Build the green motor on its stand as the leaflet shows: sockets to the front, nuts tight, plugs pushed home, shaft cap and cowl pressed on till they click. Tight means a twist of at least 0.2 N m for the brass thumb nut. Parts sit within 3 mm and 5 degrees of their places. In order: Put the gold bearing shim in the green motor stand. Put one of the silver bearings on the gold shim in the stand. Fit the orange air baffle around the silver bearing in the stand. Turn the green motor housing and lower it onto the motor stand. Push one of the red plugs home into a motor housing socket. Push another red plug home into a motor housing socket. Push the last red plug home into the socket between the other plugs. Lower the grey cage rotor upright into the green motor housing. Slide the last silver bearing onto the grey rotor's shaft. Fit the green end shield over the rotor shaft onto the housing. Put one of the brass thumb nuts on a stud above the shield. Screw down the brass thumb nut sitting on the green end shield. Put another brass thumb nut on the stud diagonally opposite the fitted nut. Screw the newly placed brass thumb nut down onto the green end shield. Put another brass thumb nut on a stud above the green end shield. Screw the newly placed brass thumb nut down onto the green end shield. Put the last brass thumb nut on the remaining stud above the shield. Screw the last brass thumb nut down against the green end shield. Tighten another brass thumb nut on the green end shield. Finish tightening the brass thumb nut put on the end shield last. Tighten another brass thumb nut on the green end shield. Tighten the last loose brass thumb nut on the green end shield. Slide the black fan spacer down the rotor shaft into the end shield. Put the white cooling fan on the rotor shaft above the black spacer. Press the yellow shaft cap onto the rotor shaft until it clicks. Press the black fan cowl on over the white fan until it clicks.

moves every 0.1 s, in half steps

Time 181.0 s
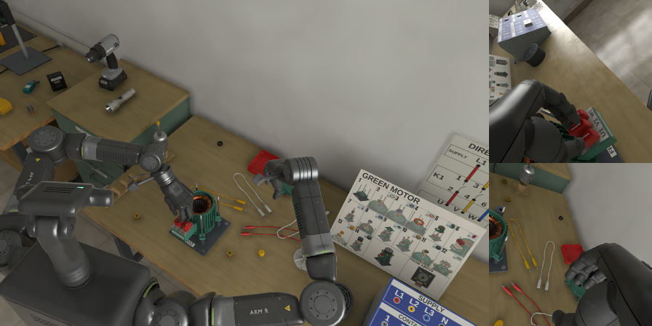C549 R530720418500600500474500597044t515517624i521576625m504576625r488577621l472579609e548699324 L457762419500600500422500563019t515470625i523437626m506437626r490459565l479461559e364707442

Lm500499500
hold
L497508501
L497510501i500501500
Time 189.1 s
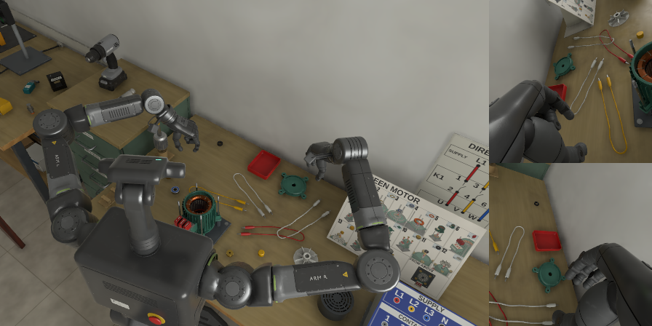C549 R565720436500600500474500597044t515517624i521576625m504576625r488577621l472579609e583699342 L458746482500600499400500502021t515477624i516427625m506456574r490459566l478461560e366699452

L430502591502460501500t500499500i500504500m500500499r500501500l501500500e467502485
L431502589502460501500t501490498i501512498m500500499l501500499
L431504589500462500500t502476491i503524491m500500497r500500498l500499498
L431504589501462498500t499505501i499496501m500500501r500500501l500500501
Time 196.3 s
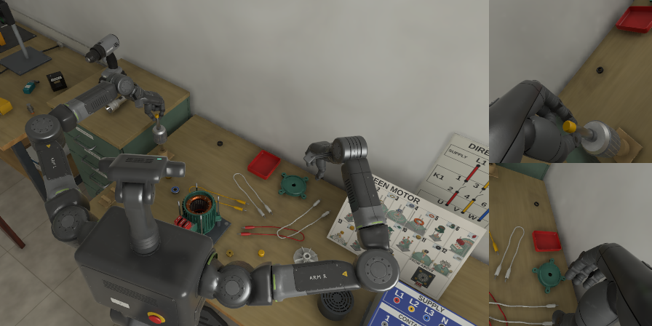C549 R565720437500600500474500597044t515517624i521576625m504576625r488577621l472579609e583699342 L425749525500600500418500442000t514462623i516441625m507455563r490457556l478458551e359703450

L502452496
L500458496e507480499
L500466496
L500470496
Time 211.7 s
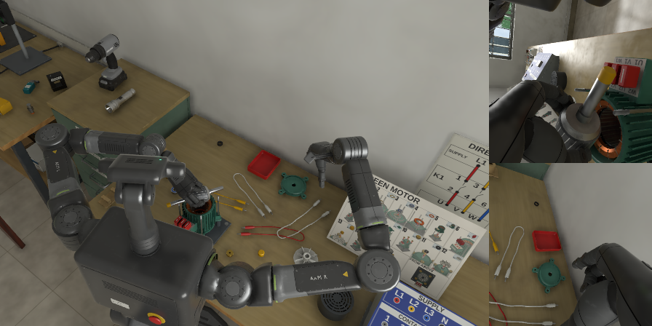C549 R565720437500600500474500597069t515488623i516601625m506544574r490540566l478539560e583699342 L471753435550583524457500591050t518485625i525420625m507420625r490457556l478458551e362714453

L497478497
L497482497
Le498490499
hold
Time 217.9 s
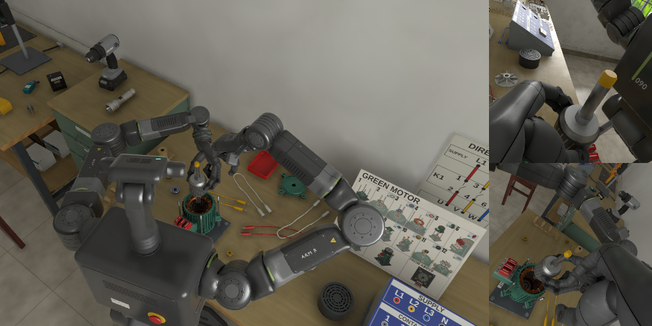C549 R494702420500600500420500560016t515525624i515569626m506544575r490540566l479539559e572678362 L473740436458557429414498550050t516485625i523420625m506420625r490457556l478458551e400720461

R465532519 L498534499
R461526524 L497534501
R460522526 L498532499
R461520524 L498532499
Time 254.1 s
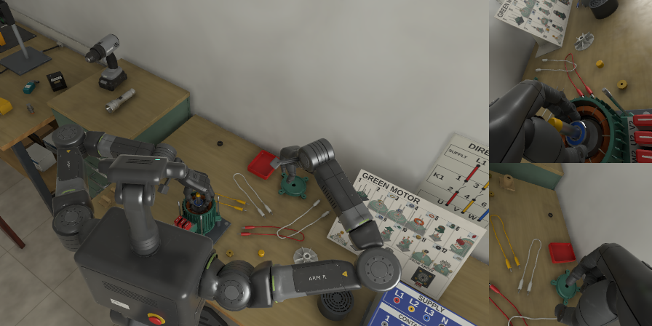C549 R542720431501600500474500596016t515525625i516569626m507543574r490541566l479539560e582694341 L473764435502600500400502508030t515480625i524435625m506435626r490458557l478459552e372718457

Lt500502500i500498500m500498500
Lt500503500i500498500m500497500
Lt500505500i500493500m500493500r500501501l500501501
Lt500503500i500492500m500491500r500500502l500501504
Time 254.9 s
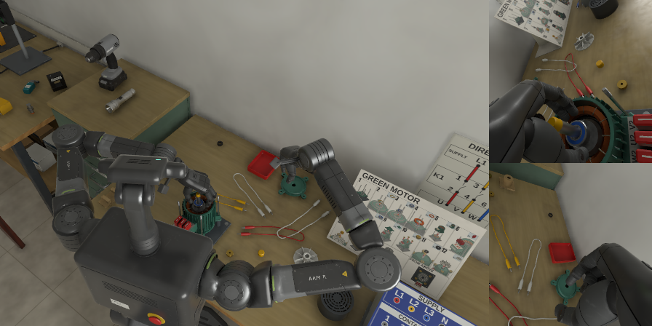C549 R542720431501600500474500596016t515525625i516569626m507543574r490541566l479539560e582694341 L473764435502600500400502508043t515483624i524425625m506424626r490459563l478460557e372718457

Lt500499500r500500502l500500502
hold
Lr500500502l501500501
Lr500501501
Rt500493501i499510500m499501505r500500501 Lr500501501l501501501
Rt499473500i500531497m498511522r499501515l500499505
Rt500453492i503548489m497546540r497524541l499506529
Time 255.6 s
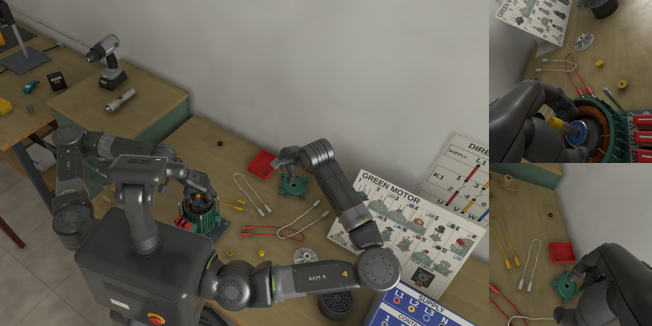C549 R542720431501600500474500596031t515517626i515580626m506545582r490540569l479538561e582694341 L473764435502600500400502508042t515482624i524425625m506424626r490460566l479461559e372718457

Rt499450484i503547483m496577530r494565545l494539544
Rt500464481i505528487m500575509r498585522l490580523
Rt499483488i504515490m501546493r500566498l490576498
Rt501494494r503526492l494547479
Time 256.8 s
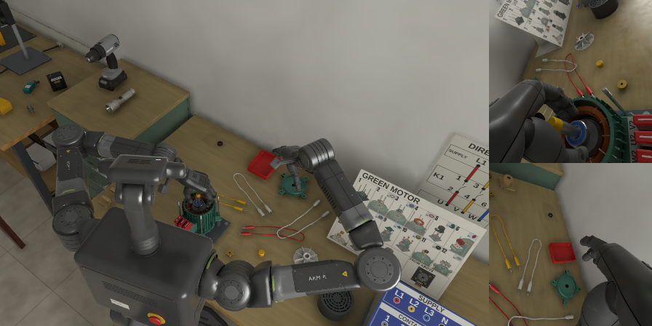C549 R542720431501600500474500596096t498490621i525637604m504624620r485626613l464619590e582694341 L473764435502600500400502508042t515482624i524425625m506424626r490460566l479461559e372718457

Rm500506498r500504498
Ri500501499m500506498
Rl501500500
Rl501499501
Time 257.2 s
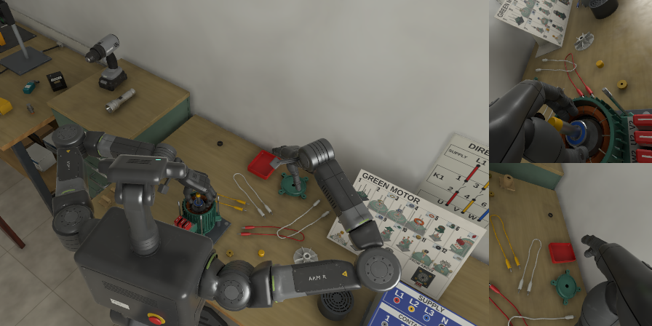C549 R542720431501600500474500596096t498490621i525639603m504632618r485630611l463621588e582694341 L473764435502600500400502508042t515482624i524425625m506424626r490460566l479461559e372718457

hold
Rl499501499
R499500502 L498494499
R504520515499504502500 L498470499e500478500
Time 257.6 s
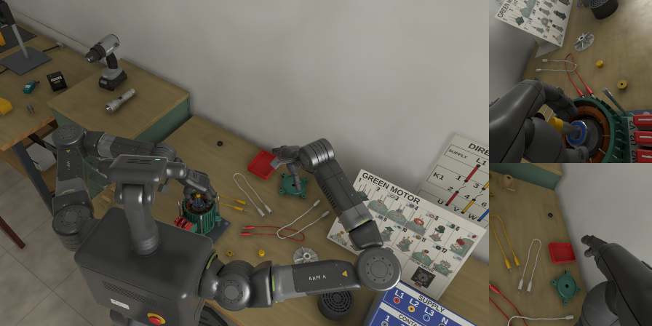C549 R542720431500600500474500596096t498490621i526638603m504632618r485630611l463621588e582694341 L473763435502600500400502508042t515482624i524425625m506424626r490460566l479461559e372718457

R509542533499508502500 L497440501e503462499
R517564549499512502500l500499500 L497410501502498501500e501446498
R522576558501516503500 L493398506500494500500
R522584563500516504500 L470404522500484500500
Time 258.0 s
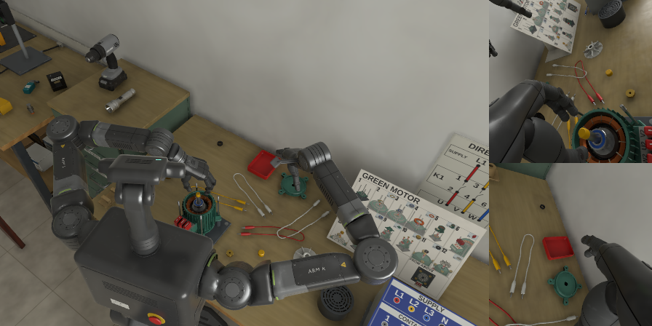C549 R546734442498600499483501599096t498491621i526638603m504632618r485630611l463620588e582695346 L472745436502600500400502505042t515482624i524425625m506424626r490460566l479461559e372708456

R522586563500516504500 L443420542499474502500
R521584565501516503500e496506549 L424438556499468502500
R521584565501518503500e493508554 L416448563500466500500
R521582565501518503500 L414458564500466500500
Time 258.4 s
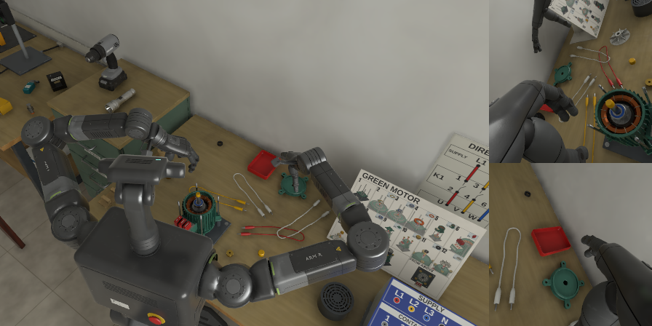C549 R551752456495600498495501600096t498491621i526638603m504632618r485630611l463620588e581697357 L457733448502600500402502482042t515482624i524425625m506424626r490460566l479461559e358704449

R524584564501518503500 L413462566499468502500
R526584564501516503500 L415462567501468503500e442498458
R524584564501516503500 L416464565501466503500e448496459
R524584564501516503500 L416464565501466503500e456498462
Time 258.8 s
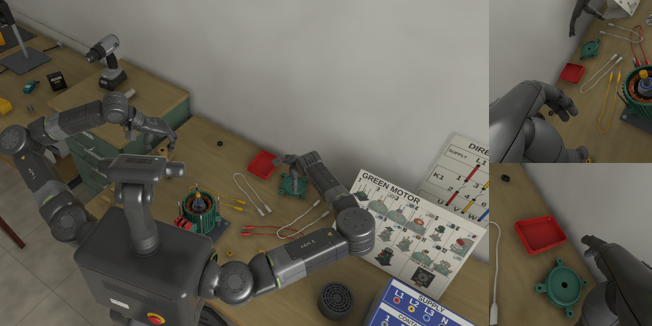C549 R556770469492600498506502600096t498491621i526638603m504632618r485630611l463620588e578702370 L439725462500600500409501459042t515482624i524425625m506424626r490460566l479461559e345704440

R525584562501518503500 L416466563499468502500e461500465
R525584562503518503500 L427470555500472500500e474504475
R525580562503516503500 L443474544502478501500e483504484
R520566553504514502500 L468484523502488501500e493502492
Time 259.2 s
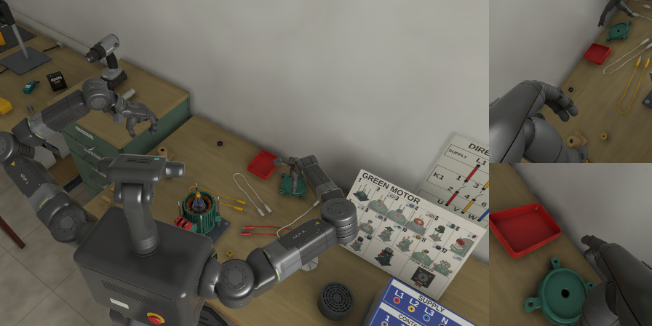C549 R561788482490599499517502598096t498491621i526638603m504632618r485630611l463620588e573711384 L425720473500600500418500443042t515482624i524425625m506424626r490460566l479461559e339705434

R516550538502510501500 L489494506e499498497
R509524519502506501500
R504506506
hold
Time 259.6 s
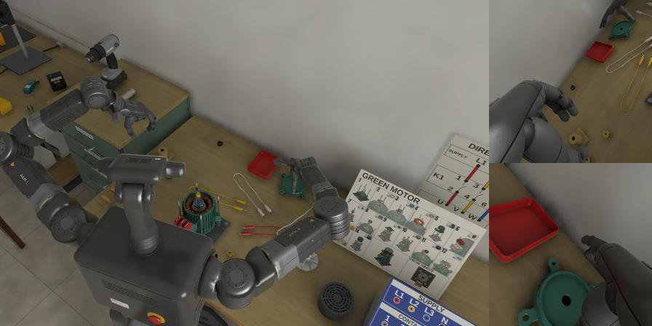C549 R562793486489599500521502598096t498491621i526638603m504632618r485630611l463620588e570716389 L424719473500600501418500443042t515482624i524425625m506424626r490460566l479461559e338705434

hold
hold
hold
L503498497
R503498499
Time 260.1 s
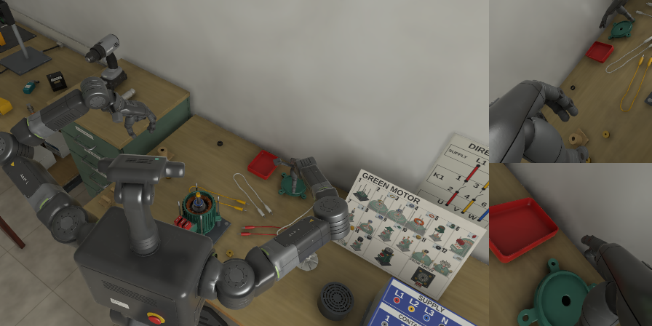C549 R562793486489599501521502598096t498491621i526638603m504632618r485630611l463620588e570716389 L425720473500600501418500443042t515482624i524425625m506424626r490460566l479461559e339705434

L503498497
hold
hold
hold
R497520497
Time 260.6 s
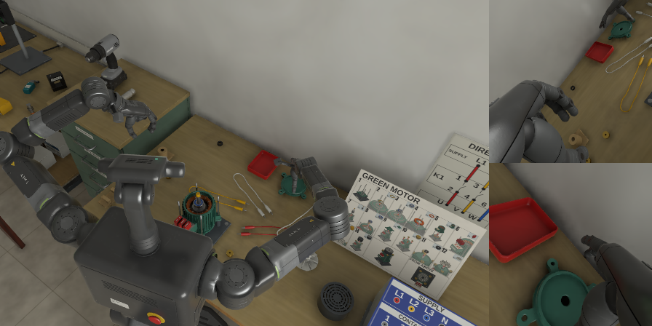C549 R562793486489599501521502598096t498491621i526638603m504632618r485630611l463620588e570716389 L425720473500600501418500443042t515482624i524425625m506424626r490460566l479461559e339704434

R496544494
R496556494
R499546497501500498500
R501526498
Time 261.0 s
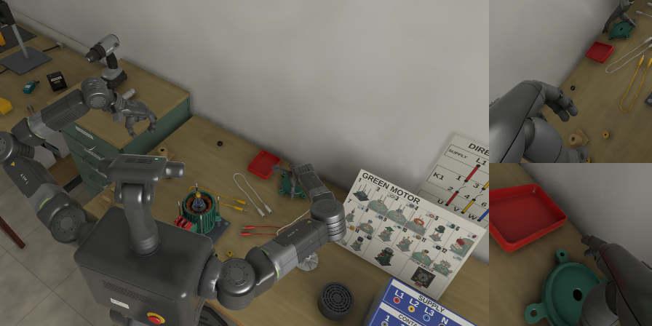C549 R562803486489599500521502598096t498491621i526638603m504632618r485630611l463620588e569722391 L425720474500600501418500443042t515482624i524425625m506424626r490460566l479461559e339705434

R501508498
L500498496
hold
R499498497
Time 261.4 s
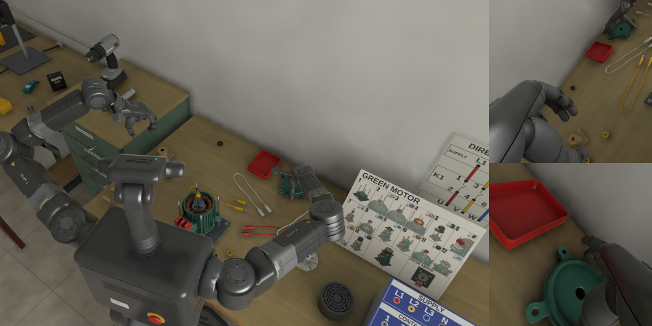C549 R562804486490599501521501598096t498491621i526638603m504632618r485630611l463620588e568722391 L425720473500600501418500443042t515482624i524425625m506424626r490460566l479461559e339705434

hold
R501500498
R501502498
hold
R498500499
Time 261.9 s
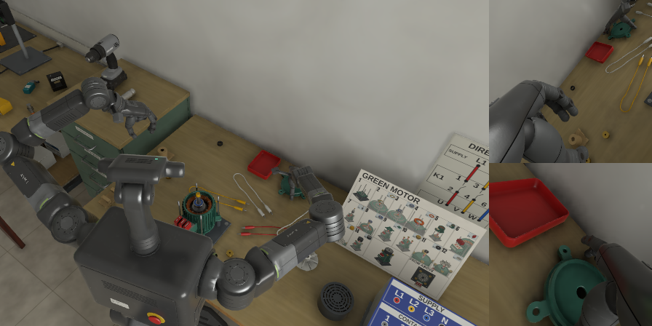C549 R562805486490599501521502598096t498491621i526638603m504632618r485630611l463620588e568723391 L425720473500600501418500443042t515482624i524425625m506424626r490460566l479461559e339705434

R499502497t496501499
Rt492503498
R501500498t490504497
R501498498t494504499
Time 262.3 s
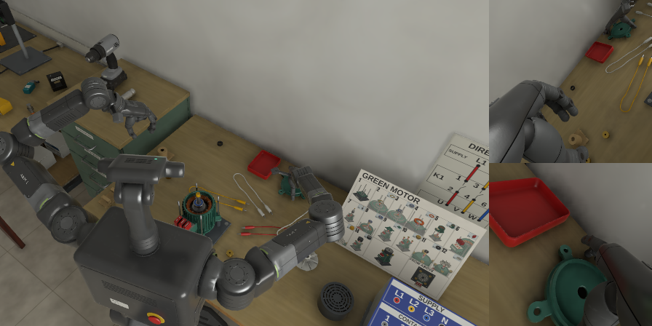C549 R562806486490599501521502598096t490492619i526638603m504632618r485630611l463620588e568723391 L425720473500600501418500443042t515482624i524425625m506424626r490460566l479461559e339705434

Rt497500499
hold
hold
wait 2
Rt503491499m500483507r502485508
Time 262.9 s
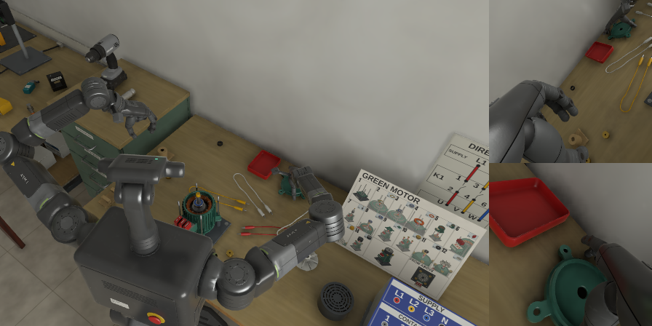C549 R562805486490599501521502598096t488492618i526638603m504631618r485630611l463620588e568723391 L425720473500600501418500443042t515482624i524425625m506424626r490460566l479461559e339705434

Rt508497502m500479508r502481510
Rt511508504m500497502r502481509
R500502496t510519506m500507497r501486504
Rt508525506m500503499r501489502
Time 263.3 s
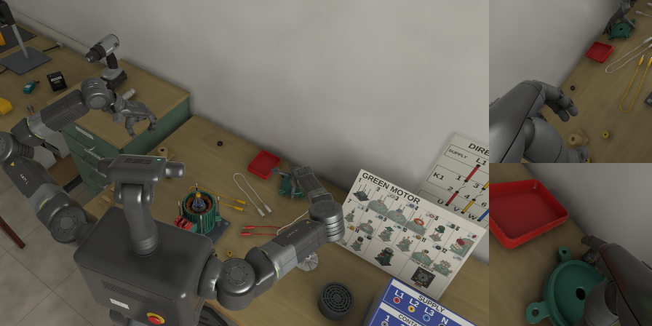C549 R562805486490600501521501598096t499494621i526638603m504626621r487613619l463620588e568723391 L425720473500600501418500443042t515482624i524425625m506424626r490460566l479461559e339705434

Rt500520503m500485504r501486503
Rm500481506r501479505
Rm500479506
Rt498515502m500479505
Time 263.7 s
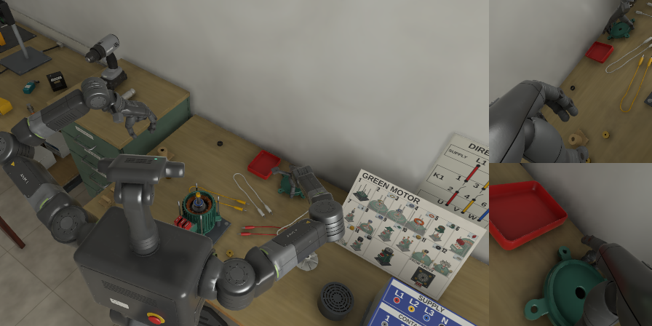C549 R562804487490599502521500598096t500496622i526638603m504616624r486612620l463620588e568723391 L425720473500600500418500443042t515482624i524425625m506424626r490460566l479461559e339705434

Rm501479504r502481504
Rt499517502m501479503r502482504
Rt499519503m501479503
R499504493
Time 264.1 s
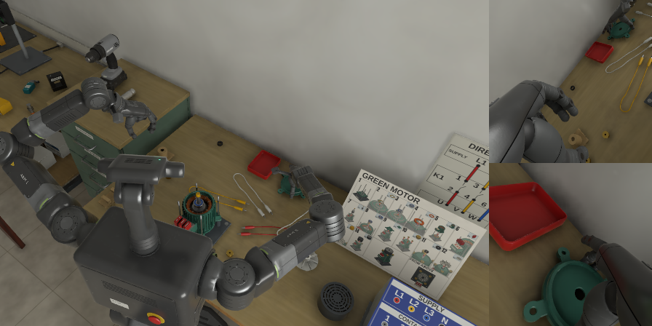C549 R562804487490599503521499598096t500495621i526638603m504612625r486610620l463620588e568723391 L425720473500600501418500443042t515482624i524425625m506424626r490460566l479461559e339705434

R499496493
R497482492
R498462495
R498442499499496502500
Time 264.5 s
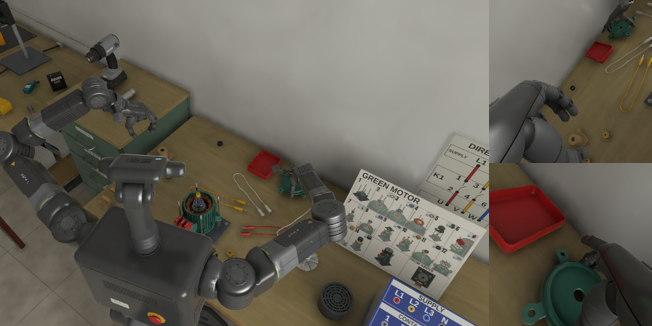C549 R562800486490599501521501598096t500493621i526638603m505609626r487608621l463620588e569721390 L425720473500600500418500443042t515482624i524425625m506424626r490460566l479461559e339705434

R490426493499488502500
R478418486499480502500
R464418477500476500500e515462476
R451428471500476500500e513462475
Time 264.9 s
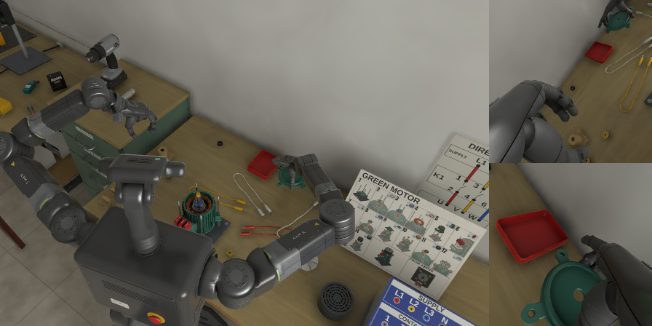C549 R556784483489599499507501600096t499493621i526638603m505609626r487608621l463620588e572714385 L425720473500600501418500443042t515482624i524425625m506424626r490460566l479461559e339704434

R443436465499476502500e513470477
R439444461499474502500e512474473
R433448459501474503500
R431452458501474503500
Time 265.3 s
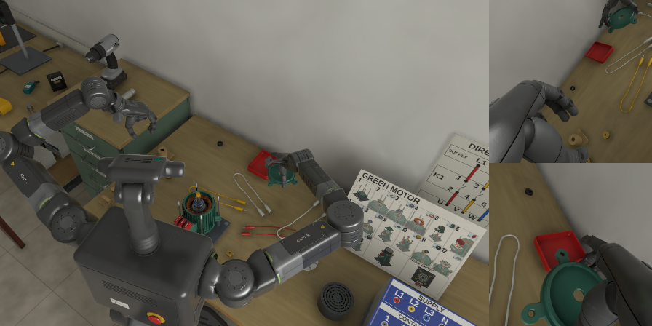C549 R543773475488599498489501599096t499493621i526638603m505609626r487608621l463620588e575708379 L425720473500600501418500443042t515482624i524425625m506424626r490460566l479461559e339704434

R428458456499474502500
R429458457499476502500
R428460456499476502500
R429460457499474502500e501482494
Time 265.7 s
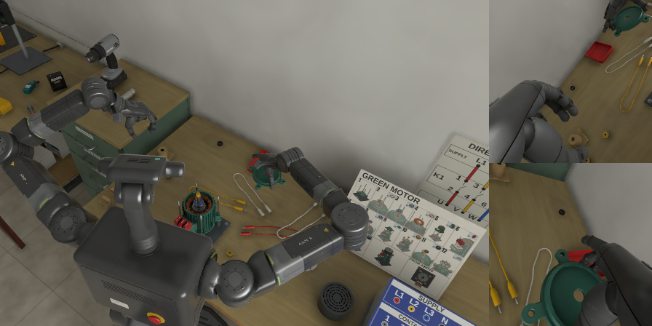C549 R528765466488599495471501596096t500493621i526638603m505609626r487608621l463620588e576705376 L425720473500600501418500443042t515482624i524425625m506424626r490460566l479461559e339704434

R429460457499474502500e499480497
R429460457499476502500e496480498
R428458456499476502500
R428460454499474502500
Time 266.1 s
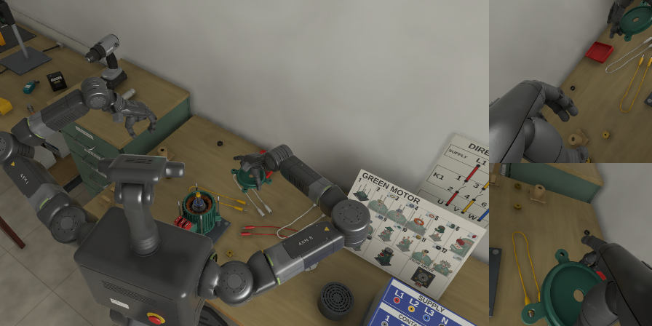C549 R513758457488599493454501589096t499493621i526638603m505609626r487608621l463620588e576701375 L425720473500600501418500443042t515482624i524425625m506424626r490460566l479461559e339705434

R428460454499474502500
R428460454499474502500
R428460456499474502500e486478516
R428460456499474502500
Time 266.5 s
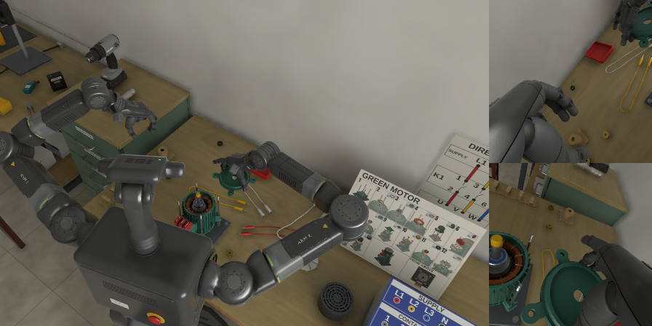C549 R499750448489599490438501579096t499493621i526638603m505609626r487608621l463620588e574698377 L425720473500600501418500443042t515482624i524425625m506424626r490460566l479461559e339704434

R428460454499476502500
R427464454499476502500
R427466454499476502500
R428470454499474502500e477480527
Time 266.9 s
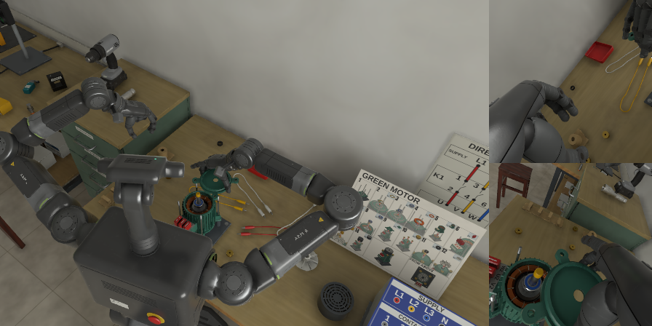C549 R483743438490599488425501566096t499493621i526638603m505609626r487608621l463620588e570694382 L425720473500600501418500443042t515482624i524425625m506424626r490460566l479461559e339704434

R432480456499476502500e476484529
R439492461499480502500e479490528
R460510473499486502500e486500522
R481524485499490502500e493512516
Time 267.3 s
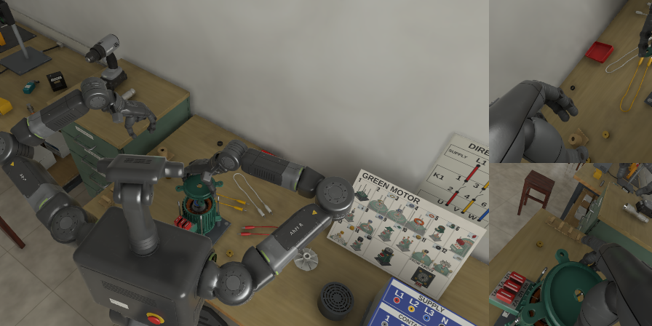C549 R472744432491599486417501556096t499493621i526638603m505609626r487608621l463620588e566692388 L425720473500600501418501443042t515482624i524425625m506424626r490460566l479461559e339704434

R494518493e499508506
R502506496
hold
hold
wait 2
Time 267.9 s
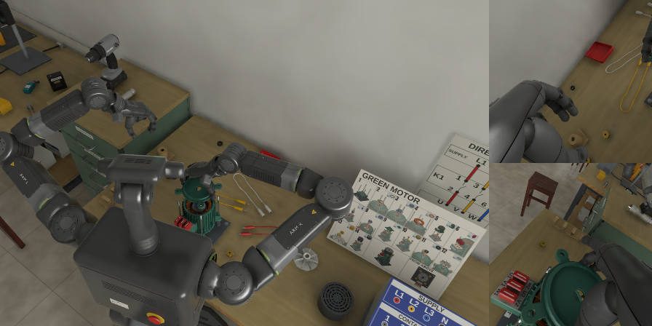C549 R472746431491599485416500555096t499493621i526638603m505609626r487608621l463620588e566693389 L425720473500600501418500443042t515482624i524425625m506424626r490460566l479461559e339704434

hold
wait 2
R502500496502500501500
R500502496503498503500
R500506496
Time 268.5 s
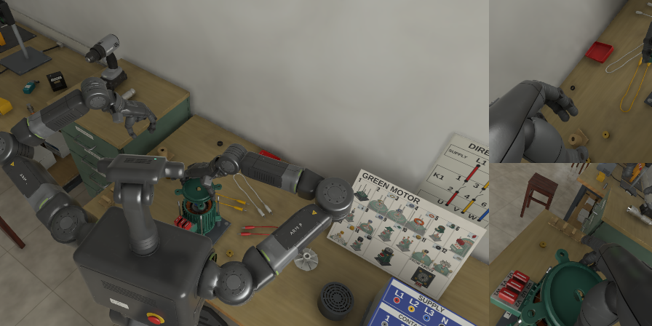C549 R472746431490599486416499554096t499493621i526638603m505609626r487608621l463620588e566694388 L425720473500600501418500443042t515482624i524425625m506424626r490460566l479461559e339704434

R500506496503500503500
R502508496
R502508496
R502506496
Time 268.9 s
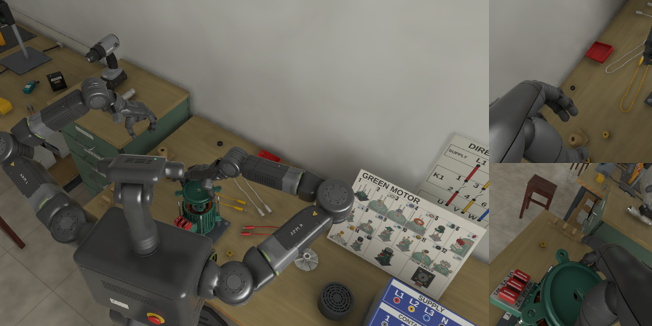C549 R472749431489599487416498554096t499493621i526638603m505609626r487608621l463620588e567696388 L425720473500600501418500443042t515482624i524425625m506424626r490460566l479461559e339704434

R501506498
R501506498
R501508498
R502508496
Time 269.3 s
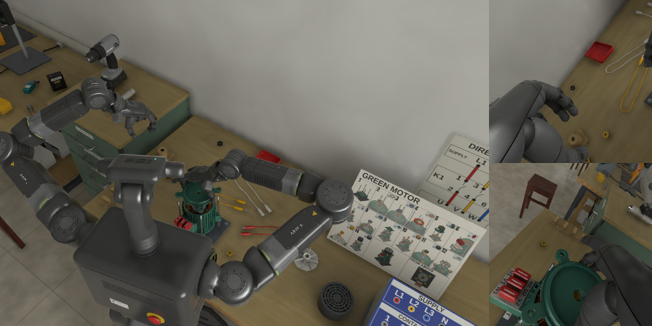C549 R472751431489599487416497554096t499493621i526638603m505609626r487608621l463620588e567697389 L425720473500600501418500443042t515482624i524425625m506424626r490460566l479461559e339704434

R502508496
R502504496
R501500498
hold
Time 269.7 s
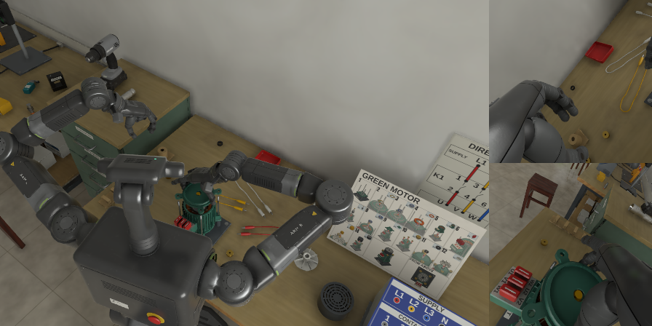C549 R472752431489599487416498554096t499493621i526638603m505609626r487608621l463620588e567697389 L425720473500600501418500443042t515482624i524425625m506424626r490460566l479461559e339704434

hold
hold
R501510498500500500500
R501524498498500499500
R501520498
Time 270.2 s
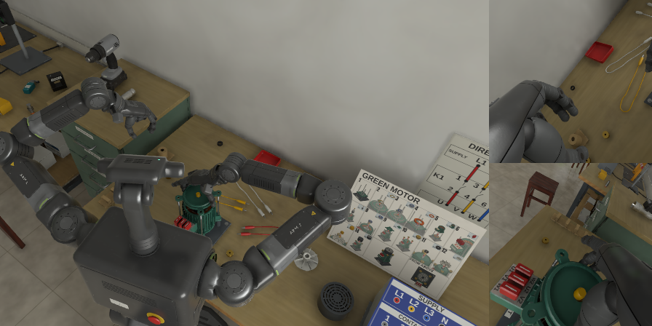C549 R472756431489598486416499554096t499493621i526638603m505609626r487608621l463620588e567699390 L425720473500600501418500443042t515482624i524425625m506424626r490460566l479461559e339704434

hold
R502496496
hold
hold
hold
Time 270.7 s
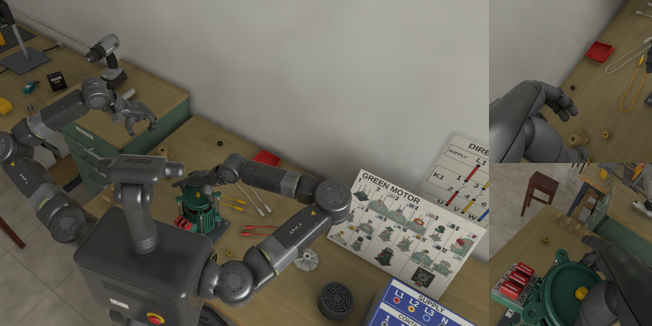C549 R472756431489598486416498554096t499493621i526638603m505609626r487608621l463620588e567699390 L425720473500600501418500443042t515482624i524425625m506424626r490460566l479461559e339704434

R501500498
R501504498502500501500
R501508498
R502508496
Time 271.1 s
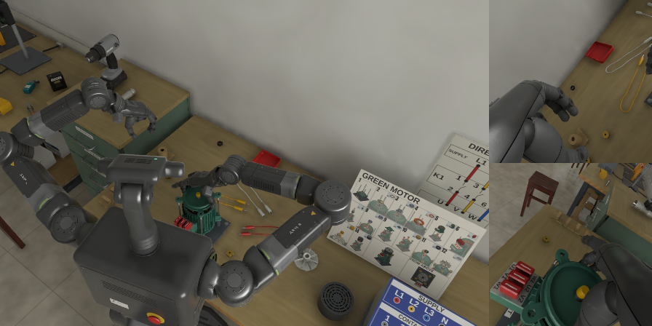C549 R472758431489598486416498554096t499493621i526638603m505609626r487608621l463620588e567700390 L425720473500600501418500443042t515482624i524425625m506424626r490460566l479461559e339704434

R502508496
R501508498
R501508498
R501508498
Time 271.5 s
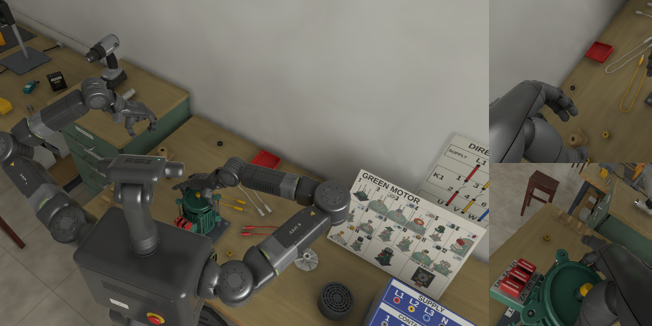C549 R471760431489598486416498554096t500493621i526638603m505609626r487608621l463620588e567701390 L425720473500600501418500443042t515482624i524425625m506424626r490460566l479461559e339704434

R501508498e497498503
R501508498e497498503
R503508499e497502503
R502508496e499506502
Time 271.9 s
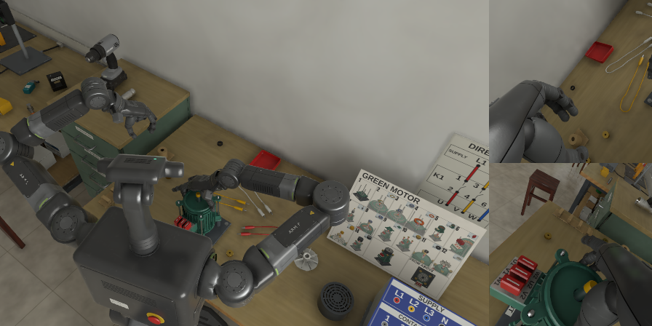C549 R471762431489598486416498554096t500493621i526638603m505609626r487608621l463620588e566701391 L425720473500600501418500443042t515482624i524425625m506424626r490460566l479461559e339704434

R501508498e499502502
R501508498
R503504499
hold
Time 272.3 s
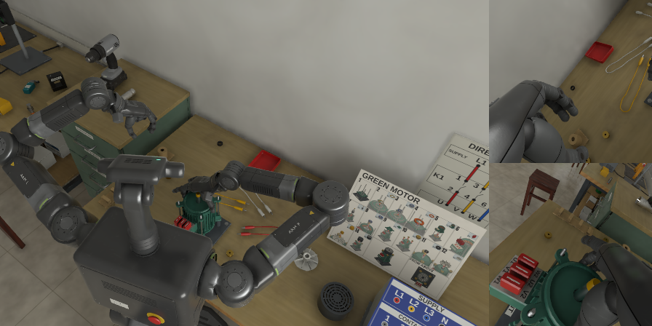C549 R471764431489598487416498554096t500492621i526638603m505609626r487608621l463620588e566702391 L425720473500600501418501443042t515482624i524425625m506424626r490460566l479461559e339705434

R501496498
hold
hold
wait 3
R503498497t494491496m500513497r499511496
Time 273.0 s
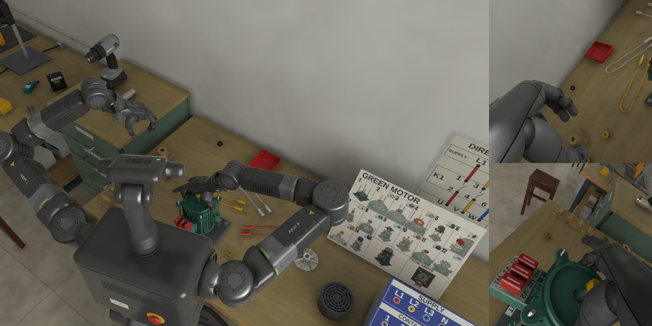C549 R471764431489598487416498554096t499492621i526638603m505609626r487608621l463620588e566702391 L425720473500600501418500443042t515482624i524425625m506424626r490460566l479461559e339705434

Rt494486494m500521493r497520491
Rm501521492r496519491
Rt498491496m500518491r497519488
Rm499509496r500509494
